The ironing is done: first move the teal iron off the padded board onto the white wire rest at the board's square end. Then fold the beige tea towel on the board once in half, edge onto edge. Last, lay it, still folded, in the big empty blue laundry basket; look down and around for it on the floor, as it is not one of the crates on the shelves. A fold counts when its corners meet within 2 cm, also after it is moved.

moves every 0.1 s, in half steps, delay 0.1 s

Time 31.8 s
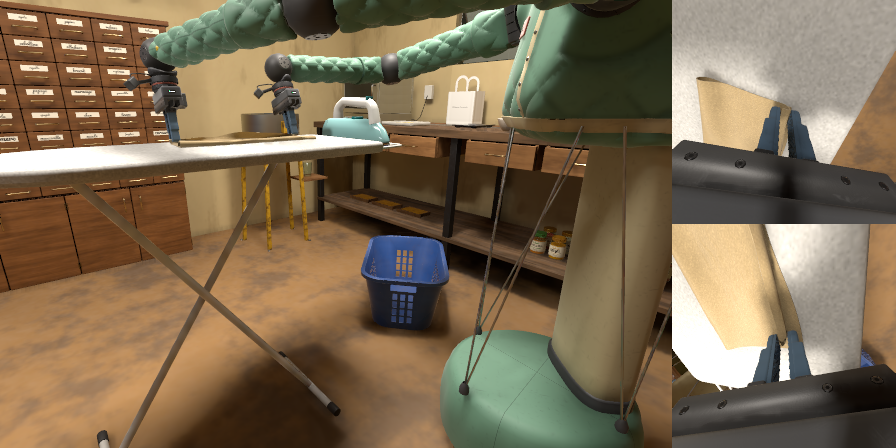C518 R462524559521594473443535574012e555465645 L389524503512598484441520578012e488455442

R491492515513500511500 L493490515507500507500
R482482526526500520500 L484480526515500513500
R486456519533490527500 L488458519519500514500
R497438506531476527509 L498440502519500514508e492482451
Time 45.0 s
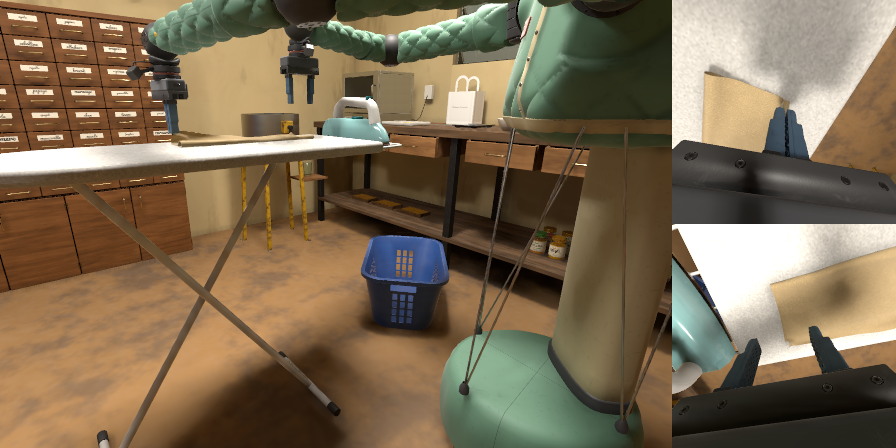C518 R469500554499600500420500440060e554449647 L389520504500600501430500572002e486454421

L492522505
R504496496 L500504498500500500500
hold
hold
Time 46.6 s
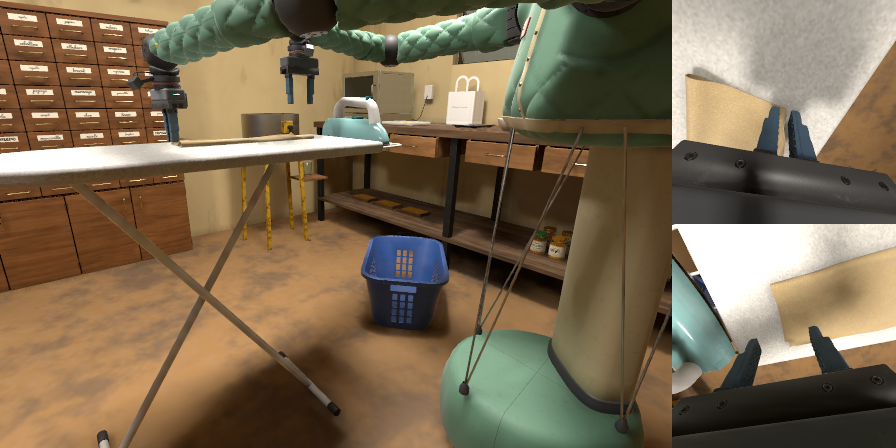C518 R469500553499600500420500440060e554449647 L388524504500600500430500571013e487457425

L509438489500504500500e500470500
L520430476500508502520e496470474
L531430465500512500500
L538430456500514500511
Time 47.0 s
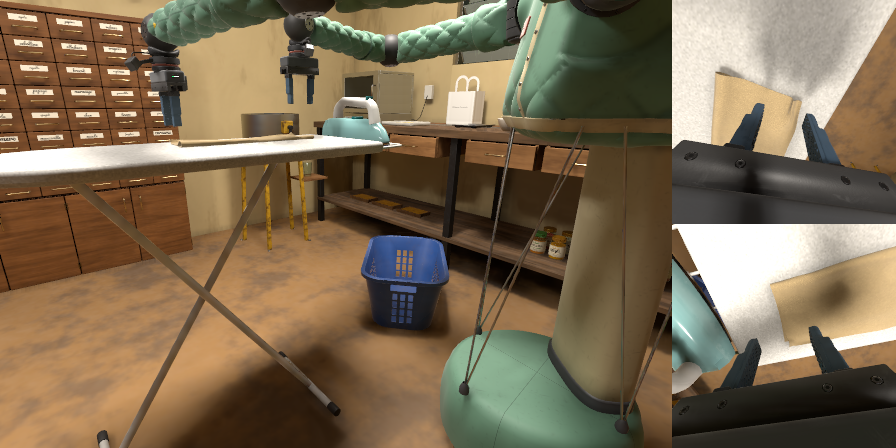C518 R469500553499600500420500440060e554449647 L390512501499600500432499574049e486451419

L536438459498514500500
L531456467498512500500
L520472482
L509486491
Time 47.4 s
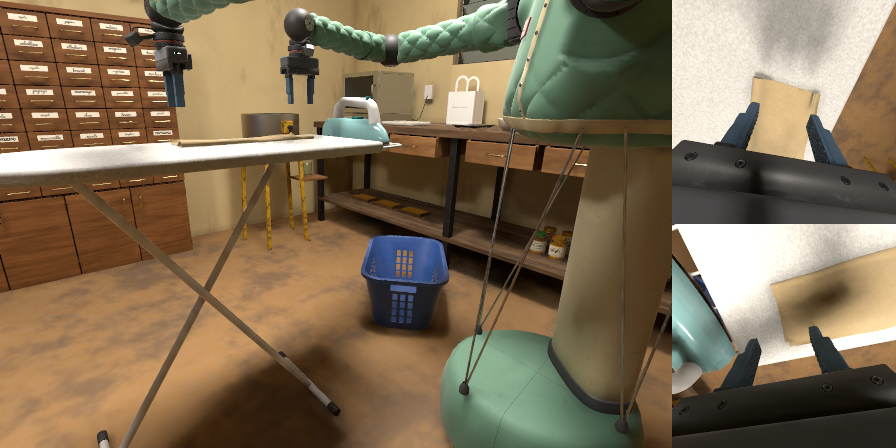C518 R469500553499600500420500440060e554449647 L397501494499600499440500580060e486446405

hold
hold
hold
hold
R496502502500516500497 L497510506500500500494
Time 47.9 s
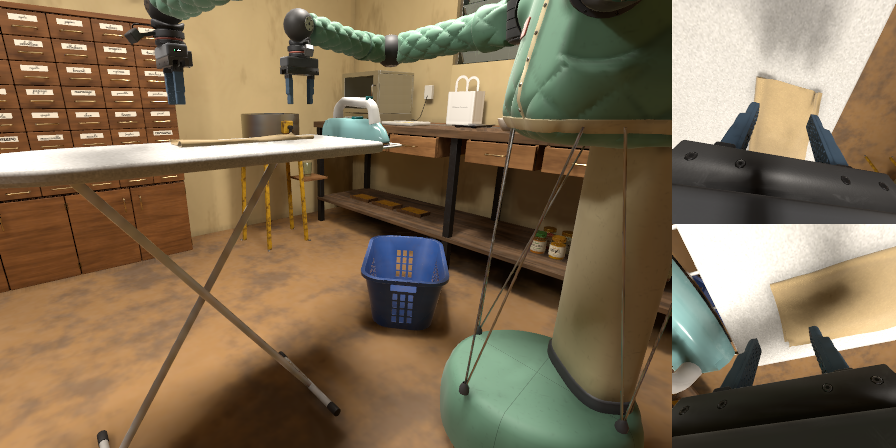C518 R469500553499600500420500440060e554449647 L397500494499600499440500580060e487445403

R491510507500534500492e491502493 L489526517502498500484
R483518512500548500500 L482542528
R481518512500556500495 L479546530500496500484
R479520512500562500500 L479550532500496500500e495526583
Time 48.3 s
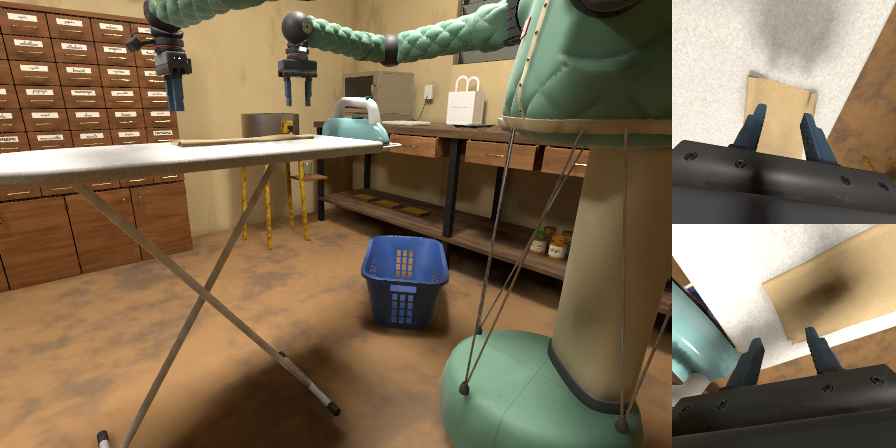C518 R467502555500600500410500457052e554449646 L395505497500600500439500579044e486448409

R479520514500564500495 L479548530500494500494e501524580
R479520512500562500500 L482538524
R479520512500562500496 L489534517
R479520512500564500500 L493528511502498500500
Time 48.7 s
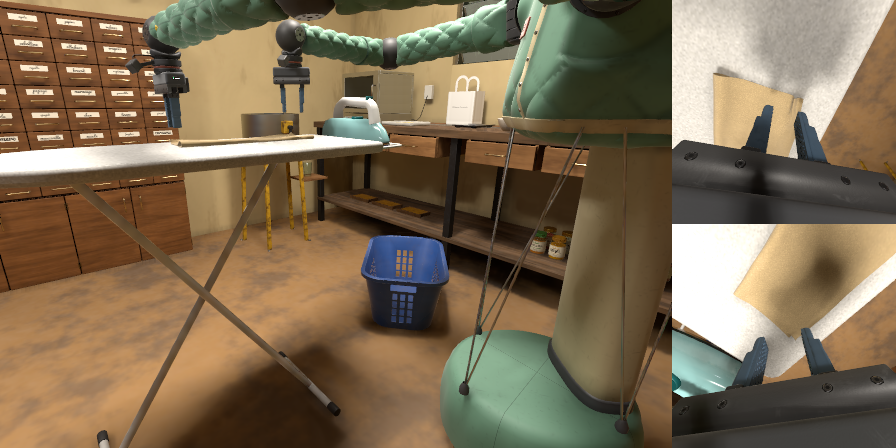C518 R462507558500600500400500501042e553452645 L390516504501600500436501577028e486452421

R481522514500564500494e489514489 L497528508
R479522514500562500500 L496526504
R479522512500560500496 L498522504
R481524510500556500500 L495514509
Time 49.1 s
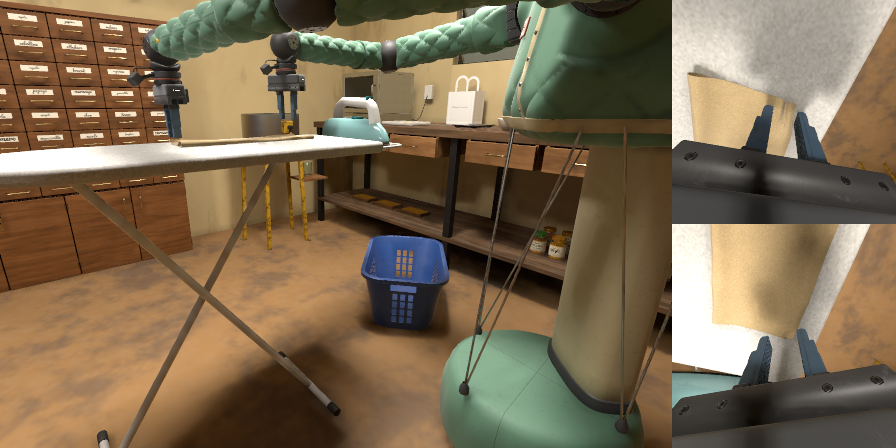C518 R457512561501600500411501546032e552455645 L388522506501600501436500576028e487455426

R485524509502546502500 L489506513
R489526509502538502500 L489502517
R491532507500530500500 L491500515
R494536505e491518489 L495498507
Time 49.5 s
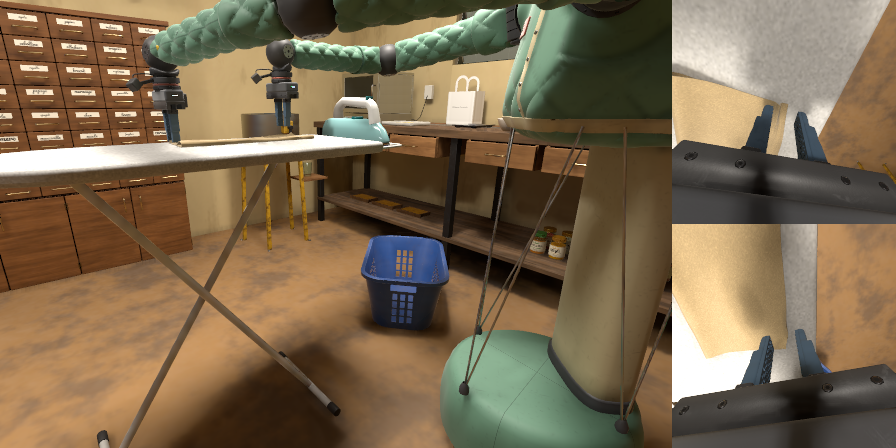C518 R454518564500600500433500574028e552458644 L386525509501600501436500576028e487457433

R498534502500504500500e491512491
R500518500e493510493 L504498496
R502506498
hold
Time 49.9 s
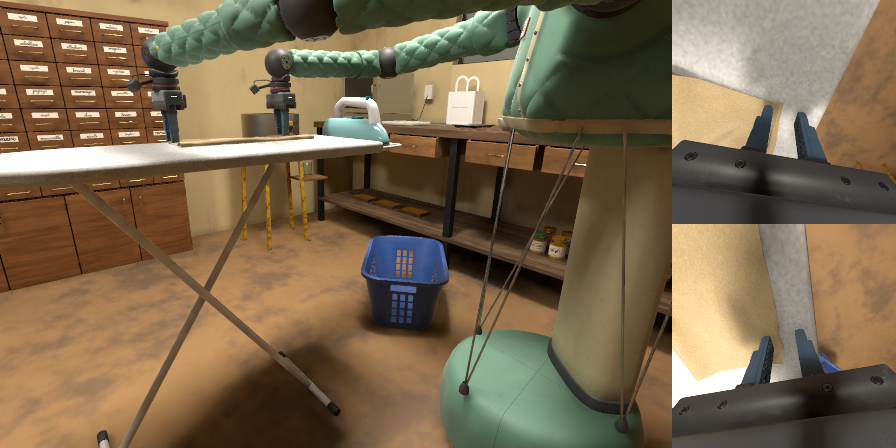C518 R453525565501600500438501579028e552461643 L385525510501600500436500576028e487457436

hold
hold
R502498498 L504500498
R502502498 L504502498
R502504498 L504504498
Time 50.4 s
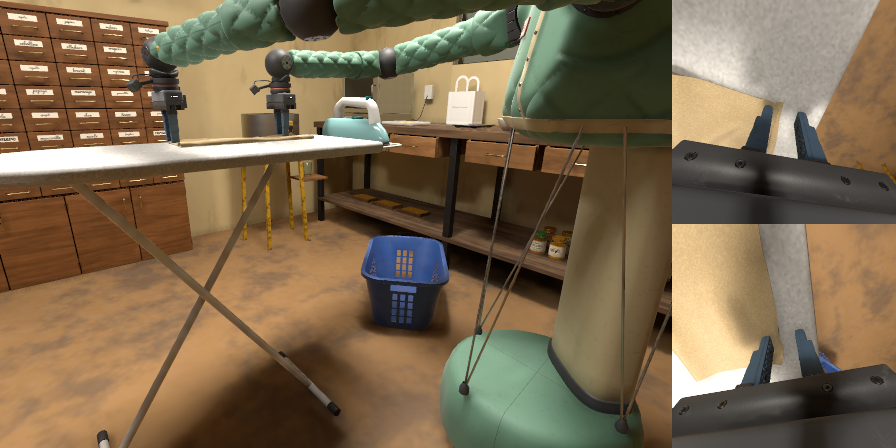C518 R453525565501600500438501579029e552461643 L385525511501600500436500576028e487457436

R502504498 L504506498
hold
R502506498500500500493 L504504496500500500493
R503504494 L507504493
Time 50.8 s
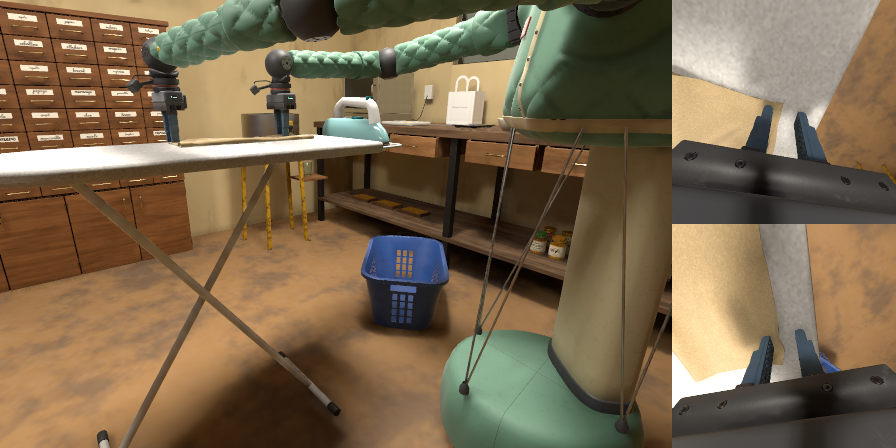C518 R453525565500600499438501579028e552461643 L385525511501600500436500576028e488457437

R507504491500500500486 L509504491500500502487
R509504489 L511504489
R507504491502500502495 L509504489502500500495
R509504489 L509504491
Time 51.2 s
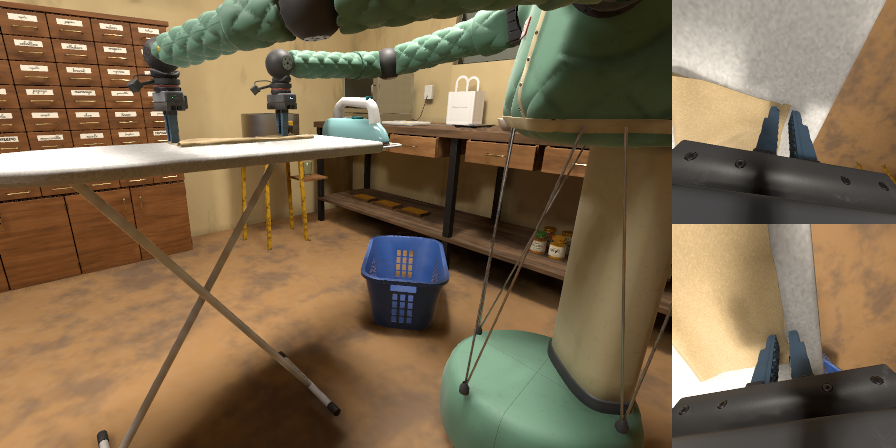C518 R453525564500600499438501579014e552461643 L386525509500600500435500576014e487457433

R509504491500500500495 L509504491
R509504491 L509504491
L509504491
R505502493
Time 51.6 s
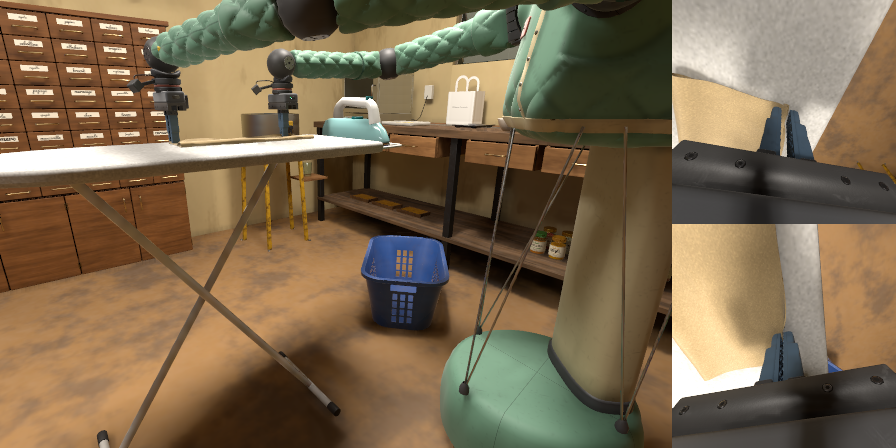C518 R454525563500600499438501579002e552461643 L387525508500600501436500576009e487458430

hold
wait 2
L504502498500500500497
hold
L504504496500500500497
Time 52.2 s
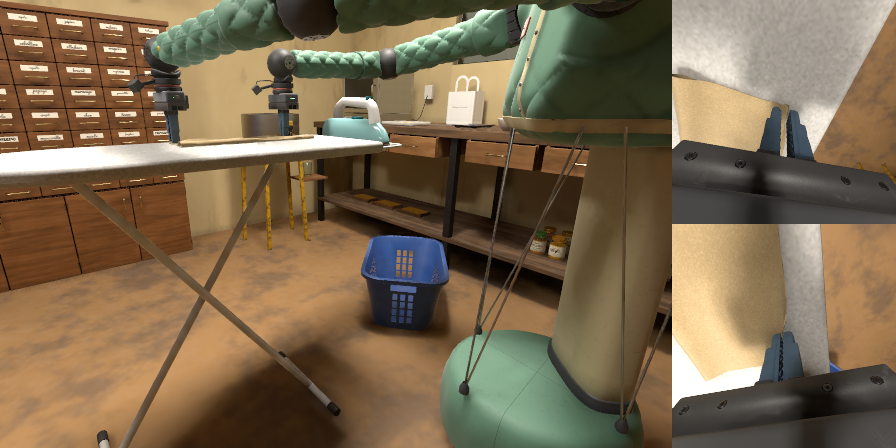C518 R455525562500600499438500579002e552461643 L387525508500600501436499576009e487458430

hold
L504506496500500500497
hold
L504506496
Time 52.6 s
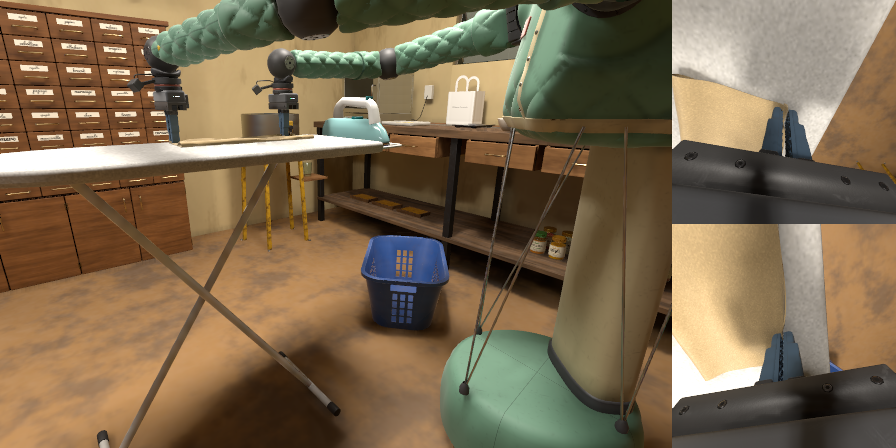C518 R455525562500600499438500579002e552461643 L387525508500600501436499576006e487458429

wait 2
R511478487 L513482487498500498500
R518454478502500500500 L522458474
R525434470 L527440463
R529430465 L531430463500500500500
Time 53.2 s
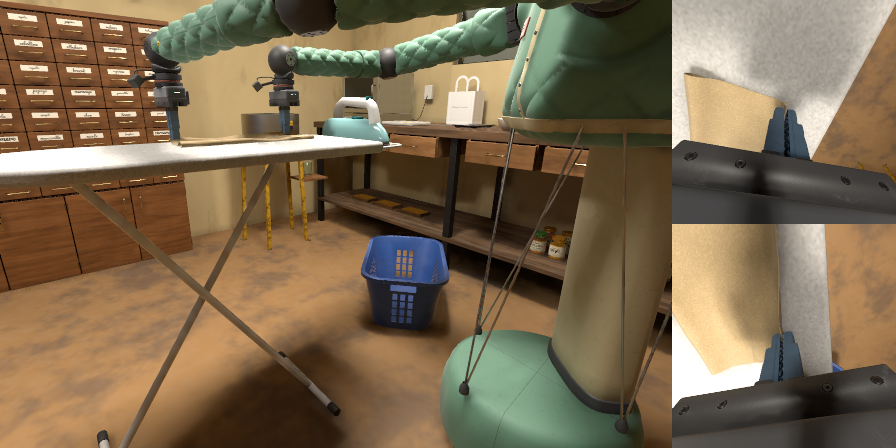C518 R456521560500600500438500579002e551460643 L389522506500600500436501576003e487456425

R533434463 L533430463500500500497e500470452
R534438459e487476493 L534438459
R538446452 L538446452
R540456448 L542454450
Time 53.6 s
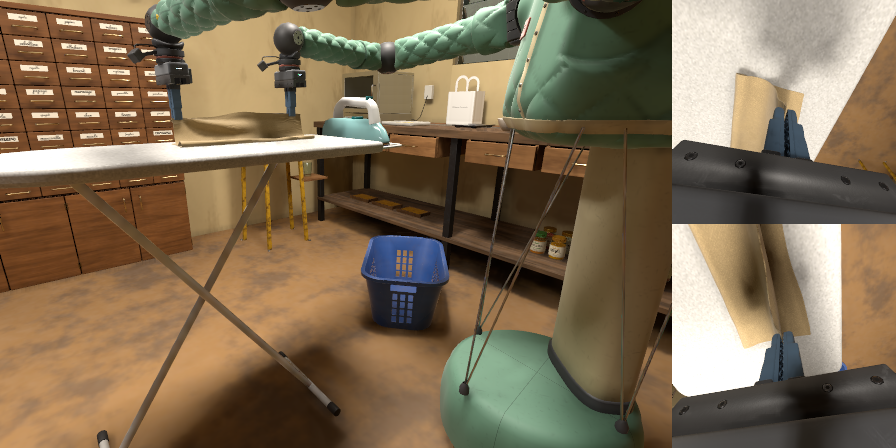C518 R462508553500600500438500579002e551455643 L395508498500600500435500576003e486449409

R543474446 L545474446
R544492448 L544492448
R534512459 L534512457
R518524478 L518524478
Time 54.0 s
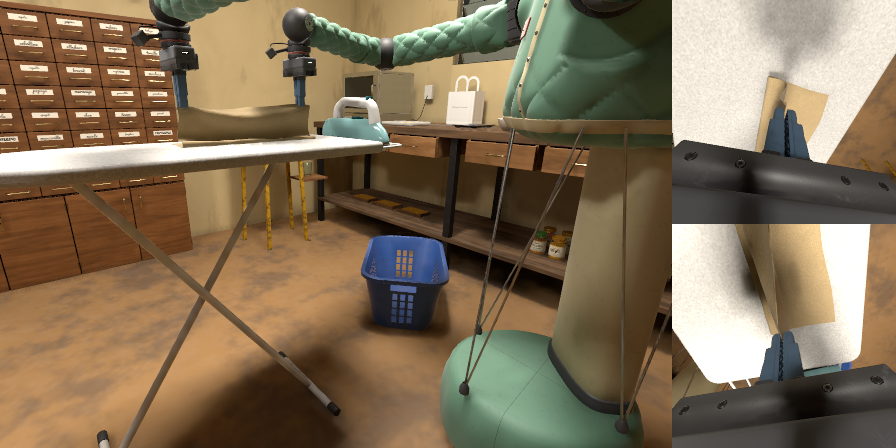C518 R471502542500600500438500579002e548453641 L403502487500600500435500576003e488448393

R495528509 L495530509
R473526537 L473526535
R462528550 L464526547498500500500
R464532545 L466530545e486512592
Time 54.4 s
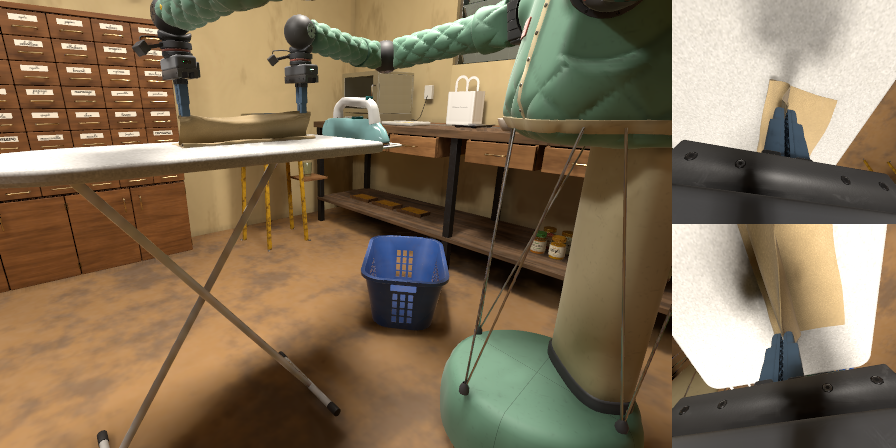C518 R470507543500600500438500579002e549456641 L403508488501600500435501576003e488451395

R469534539 L469534539
R473536535 L473536533
R473540533 L477542530
R475540530 L477540530
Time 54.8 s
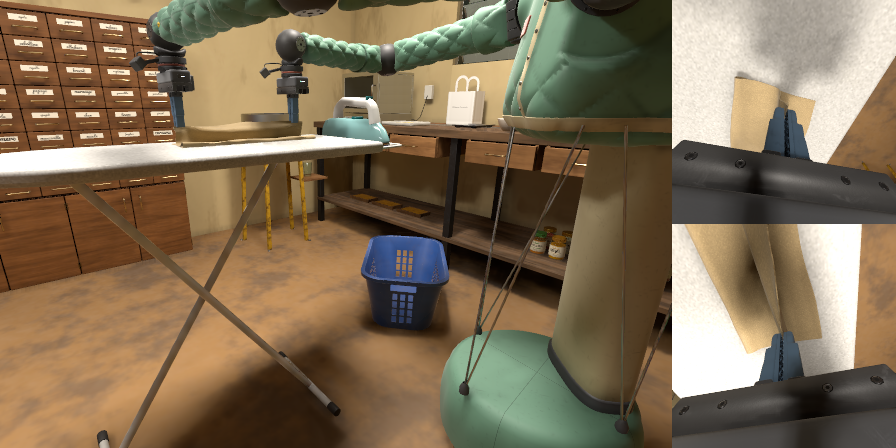C518 R463515552501600500438500579002e551458642 L396516497501600499435502576003e487453409

R476540528 L478538528
R480534524e493512493 L484534522
R489518513 L491520511
R498504502
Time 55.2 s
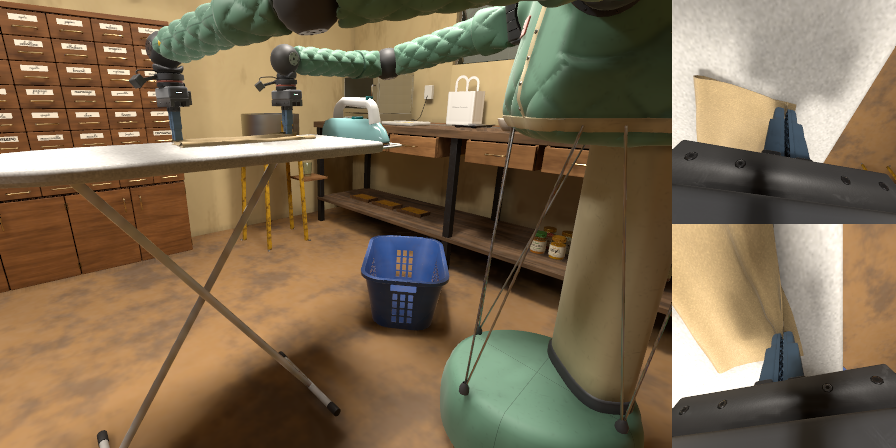C518 R458524558500600500438500579002e551461643 L391524503501600499436501576003e487458421

hold
hold
hold
hold
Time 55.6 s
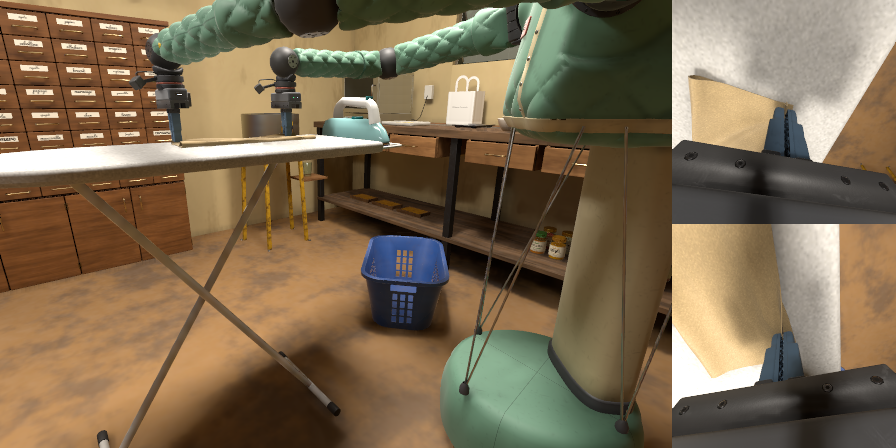C518 R457525559500600500438500579002e551461643 L390524504501600499436501576003e487458422

R500494498 L502500498
R500494500 L502496500
R498494502 L500496502
R498496504500500500511 L498496504
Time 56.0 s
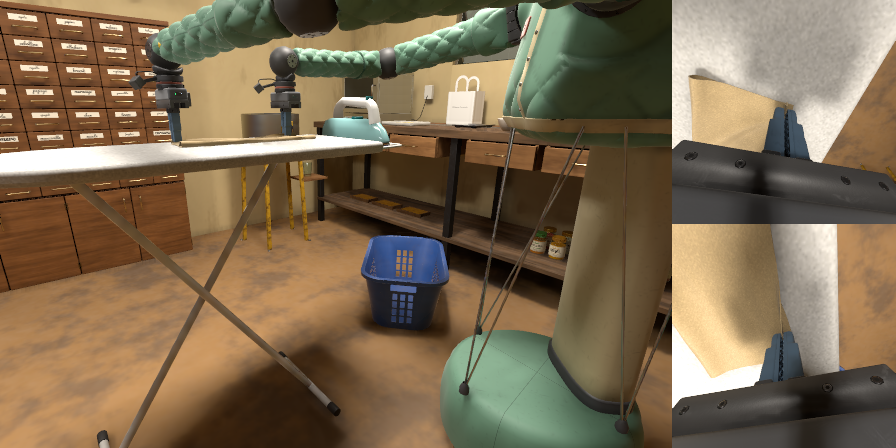C518 R457524559500600500438500579002e551461643 L390524504501600499435501576003e487458422

hold
hold
L502498498
R502498500 L502498498
R503498510
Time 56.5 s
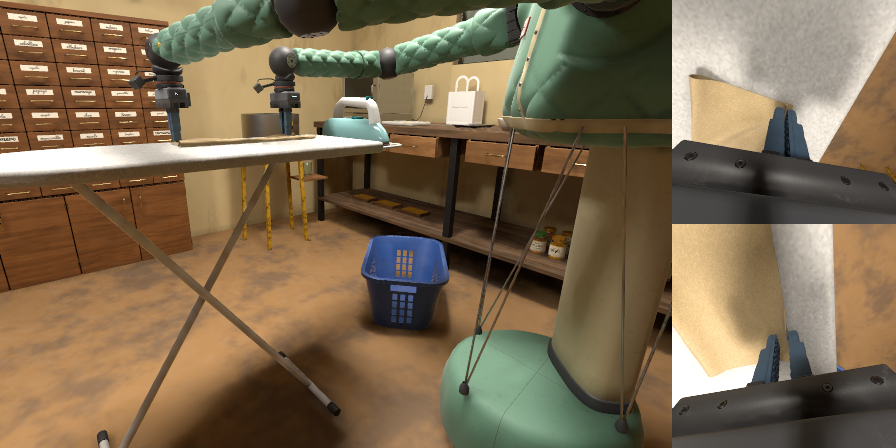C518 R457524560500600500438500579013e551461643 L390524504501600499436501576003e487458423

R506498520 L502498498500500500513
R504498526
R500498526
R494494521
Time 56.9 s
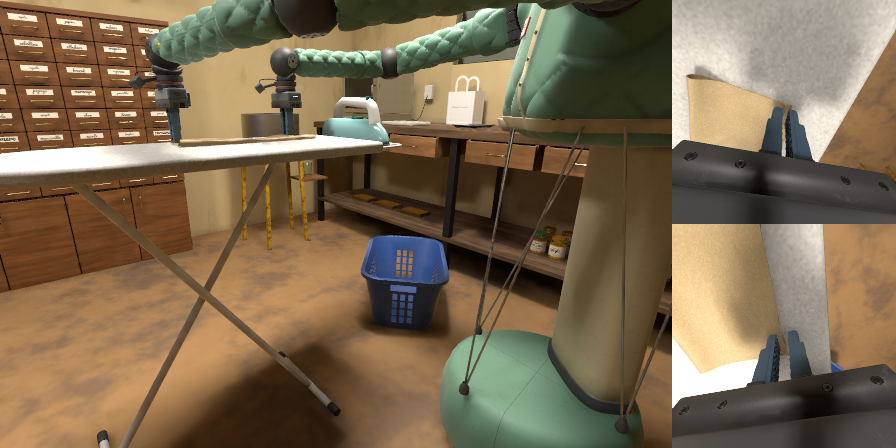C518 R457524564500600500438500579013e554461645 L389524505501600499436501577016e487458424

R493486515 L504494496
R495466507502494500500 L504482496
R500446500502484500509 L504468496
R509444489500464502500e492476497 L506458495e499482514
